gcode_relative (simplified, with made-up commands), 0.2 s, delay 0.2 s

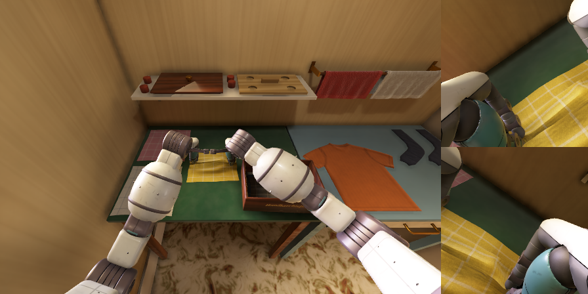R 723 -51 44, 1 0 -100, 100 0 1, 0, tips 19 39 152, 27 55 152, 7 55 152. L 725 128 44, 1 1 -100, -100 1 -1, 0, tips 20 -51 152, 30 -63 154, 6 -60 152. Base. Head 0 46. Camera 187 0 683, 70 0 -72, 0 -100 0

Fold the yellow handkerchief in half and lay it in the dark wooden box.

T1 G91 G1 X-1.0 Y0.0 Z-2.8
T2 G91 G1 X0.1 Y0.0 Z-0.7 A0.0 B0.0 C0.0 S0.6
T2 M100 (thumb) -0.4 3.2 1.0
T2 M100 (index) 0.5 -2.1 0.6
T2 M100 (middle) -0.1 -1.1 0.6
